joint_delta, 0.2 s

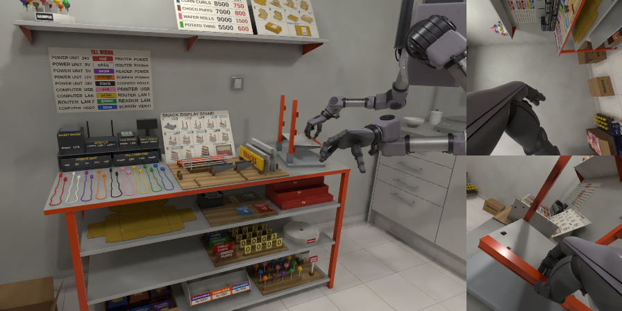R joints -5 44 91 71 -49 -41, 458 -458 138, 11 6 -99, 86 50 12, 13, tips 16 32 124, 22 60 125, 5 60 125, -12 43 56, -28 40 51. L joints -48 11 128 -70 -54 31, 235 435 275, 5 86 -51, -98 -6 -21, 96, tips 15 12 123, 26 -105 124, 5 -106 125, -16 -106 122, -40 -102 103. Torso joints 637. Base. Camera 201 1359 555, 37 -88 -29, -92 -39 2

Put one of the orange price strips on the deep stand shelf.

R500499500499500500500t499500500i500501500m500501501r500500500l500500500 L500501500500500501500
